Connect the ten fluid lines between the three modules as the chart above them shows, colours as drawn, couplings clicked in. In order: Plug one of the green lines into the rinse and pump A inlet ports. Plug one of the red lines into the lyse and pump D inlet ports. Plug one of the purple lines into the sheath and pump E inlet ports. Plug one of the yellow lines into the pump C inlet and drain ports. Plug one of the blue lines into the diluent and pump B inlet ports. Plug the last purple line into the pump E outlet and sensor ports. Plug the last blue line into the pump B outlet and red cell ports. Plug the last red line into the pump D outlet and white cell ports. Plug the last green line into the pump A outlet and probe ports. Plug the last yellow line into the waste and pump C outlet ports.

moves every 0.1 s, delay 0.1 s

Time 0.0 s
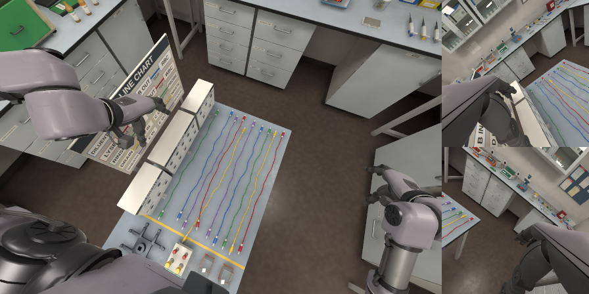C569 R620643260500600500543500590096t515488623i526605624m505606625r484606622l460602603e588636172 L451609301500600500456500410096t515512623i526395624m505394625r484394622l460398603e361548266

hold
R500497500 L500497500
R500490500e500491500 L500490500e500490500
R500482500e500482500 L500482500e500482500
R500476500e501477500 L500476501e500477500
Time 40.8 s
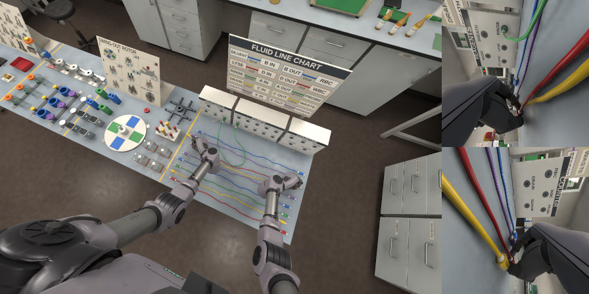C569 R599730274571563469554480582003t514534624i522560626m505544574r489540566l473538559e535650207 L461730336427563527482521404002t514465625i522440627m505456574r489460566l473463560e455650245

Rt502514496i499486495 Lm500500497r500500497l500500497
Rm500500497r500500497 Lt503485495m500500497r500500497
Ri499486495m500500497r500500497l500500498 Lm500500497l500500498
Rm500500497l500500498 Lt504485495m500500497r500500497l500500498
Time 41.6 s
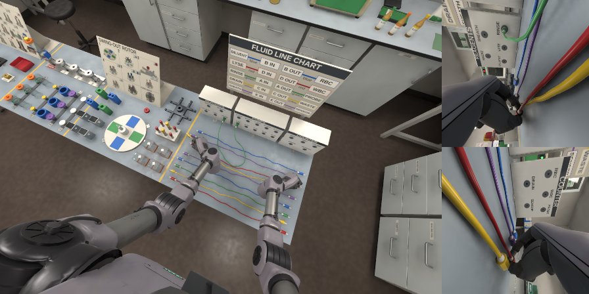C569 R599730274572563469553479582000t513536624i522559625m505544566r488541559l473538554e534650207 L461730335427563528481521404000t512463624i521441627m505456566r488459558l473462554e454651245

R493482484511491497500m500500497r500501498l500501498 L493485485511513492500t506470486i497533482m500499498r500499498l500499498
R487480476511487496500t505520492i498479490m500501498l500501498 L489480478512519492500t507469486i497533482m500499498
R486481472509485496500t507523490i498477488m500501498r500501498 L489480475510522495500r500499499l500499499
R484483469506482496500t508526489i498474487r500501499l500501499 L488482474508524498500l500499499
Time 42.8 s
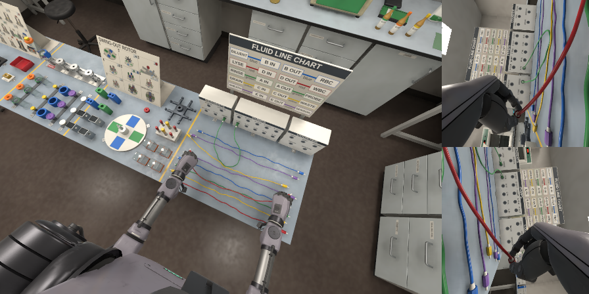C569 R576713259573558536485463592000t511537623i521557625m505545563r488543556l472540551e514650157 L459713315487558580415536460000t505461623i521445626m505455563r488457556l472461551e415650204

R475493535499474500500 L520493513500522504500
R476495533498475501500t511527487 L518495512499520504500
R475495535498475501500 L518495514498521504500
R475495535497476500500 L519495514498521504500
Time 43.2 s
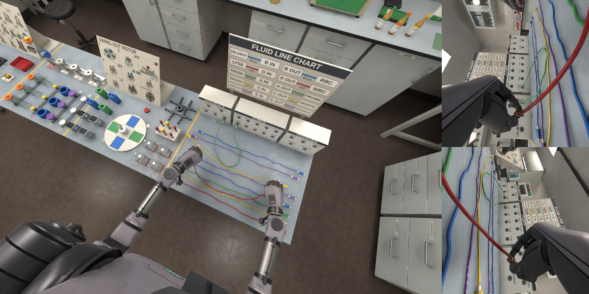C569 R563711277553560560450465579000t511537623i521558625m505545563r488543556l472540551e517652165 L470711321512559580405530493000t504461623i521445626m505455563r488457556l472461551e411651215

R475494535496476501500 L520495514497519505500t515471487l500499499
R478495531496479501500 L518495512497517504500
R484496525497483501500 L515496511497513503500
R488497517498488501500 L509498507498509502500
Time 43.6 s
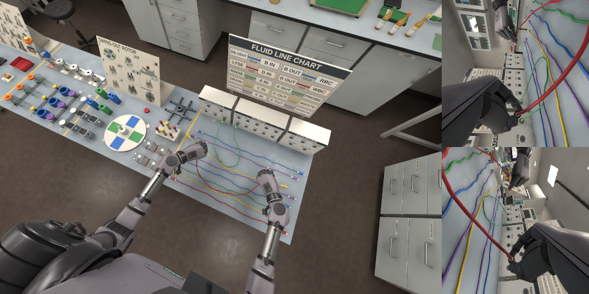C569 R555709289536563569431468565000t512537623i521558625m505545563r488543556l472540551e520654174 L477709325526562574404525513000t504461623i521445626m505455563r488457556l472460550e413652224

R493498510498493500500 L507499504499506501500t515474489i498528485
R496499505t510525489i498474486 L503500501499503501500t515481493i499520490m500500499r500499499
R499500502500499501500t510517494i499482492 L501499501t515487497i499515494
R500500500500499501500t510511497i499487495r500500499 Lt514487496
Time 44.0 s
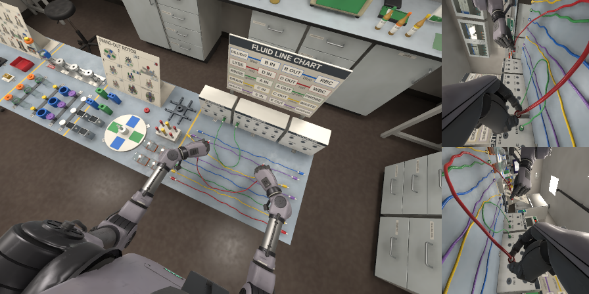C569 R552708293529564571425469559000t512537623i521558625m505545563r488543556l472540551e521654179 L479709327530564571405523520000t506462623i521444626m505455562r488457556l472460550e415653229

Rt508512497 Lt510485495
R500500500t505513496 Lt505484495
Rt502514495i499487495 Lt502483495
B505502500
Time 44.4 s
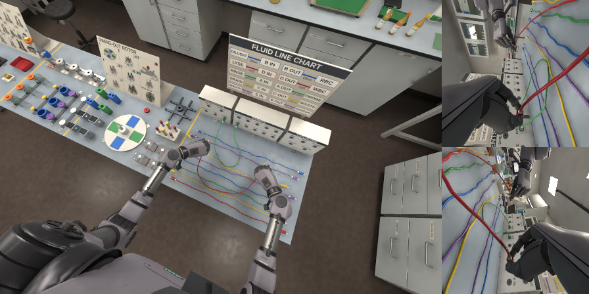C569 R552708293528565571425469558002t518534624i521558625m505545563r488543555l472540551e522654179 L480708327530564571405523520001t512465625i521442627m505455562r488457555l472460550e415653229

B516506500
Rt501514495r500500501 B531512500
B544517500
Lt504484494i499517493 B552519501
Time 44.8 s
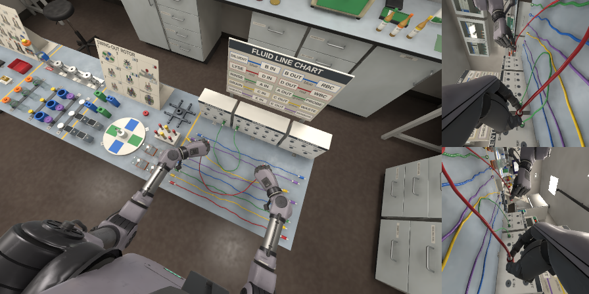C570 R552708292528565571425469558002t517534624i521558625m505545563r488543555l472540551e522654177 L480709326530564571405523520000t511464625i521442627m505455562r488457555l472460550e415653226

B553519501
B548518500
Lt504485495 B536514500
B522508500
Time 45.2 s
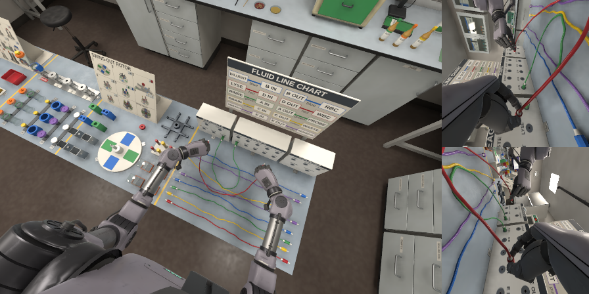C569 R552708293528564571425469558002t516535624i521558625m505545563r488543556l472540551e522654179 L480708327530564571405523520000t509464624i521443626m505455562r488457555l472460550e415653229

Rt501513496
hold
hold
hold
